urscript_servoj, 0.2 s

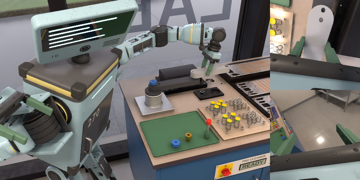R joints 123 133 -21 143 -43 81 21, 136 -364 449, 90 10 -42, 13 -99 4, 110. L joints 118 64 -104 58 104 -105 28, 451 574 170, -22 -16 -96, -57 83 0, 51. Torso joints 489. Base. Camera 579 -755 860, -33 79 -52, 93 35 -5
servoj([2.1545, 2.3167, -0.3655, 2.5029, -0.7497, 1.4094, 0.3630]) # right
rq_move(0) # right
servoj([2.0508, 1.1228, -1.8179, 1.0101, 1.8091, -1.8311, 0.4946]) # left
rq_move(136) # left
set_torso([0.489])
set_base([0.000, 0.000, 0.0000])

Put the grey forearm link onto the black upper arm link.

servoj([2.1549, 2.3169, -0.3663, 2.5034, -0.7498, 1.4096, 0.3628]) # right
servoj([2.0351, 1.1254, -1.8159, 1.0144, 1.8078, -1.8159, 0.4942]) # left
rq_move(158) # left
set_base([0.000, 0.000, 0.0002])
